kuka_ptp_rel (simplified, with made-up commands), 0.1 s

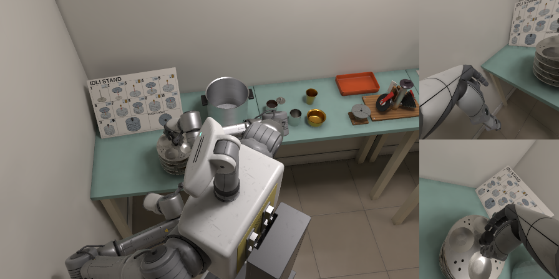R joints 7 49 -32 129 13 -82 60, 517 -319 175, 0 -1 -100, 98 -17 0, 39, tips 14 23 134, 26 78 135, 7 78 135, -11 46 62. L joints 51 24 -102 128 4 -103 136, 397 -43 145, 6 -25 -97, -97 -22 0, 61, tips 10 1 134, 16 -103 136, 7 -47 80, -11 -44 71. Torso joints 941. Base. Camera -208 413 1564, 35 -47 -81, -84 -54 -5

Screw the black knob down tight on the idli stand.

R: PTP_REL {A1 0.96, A2 4.47, A3 -0.77, A4 -0.84, A5 7.99, A6 7.96, A7 -9.59}
R: GRIP(41.8)
R: SET_ring({ring_x -0.4, ring_y -0.3, ring_z 1.6})
L: PTP_REL {A1 0.00, A2 0.05, A3 0.01, A4 0.00, A5 0.00, A6 0.06, A7 -0.01}
